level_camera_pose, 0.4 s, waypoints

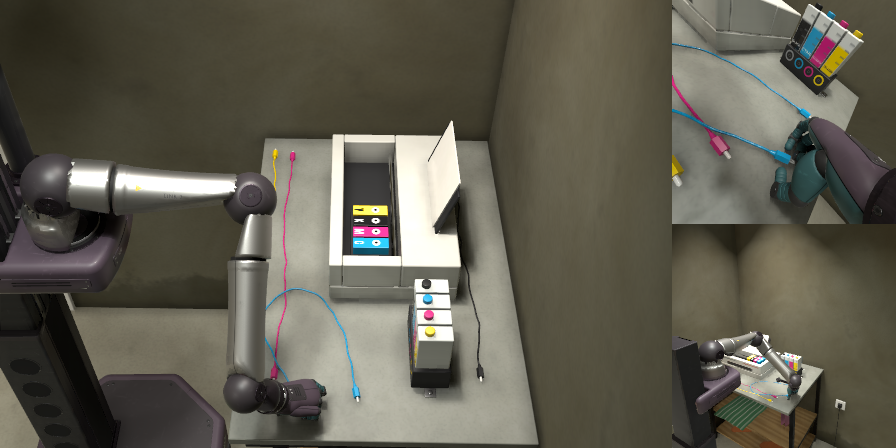R -76 1447 845, -6 98 16, 94 0 35, 16, tips 17 25 107, 17 68 109, 6 44 74, -10 40 66, -22 39 59. Base. Camera 1448, 0 73 69, 100 0 0
R481862461494598516594500535016t500500500i500500500m500500500r500500500l500500500 B500500500

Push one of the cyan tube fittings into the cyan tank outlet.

R481843461494598516593500535014t500501499i500499499m500500499 B501500500
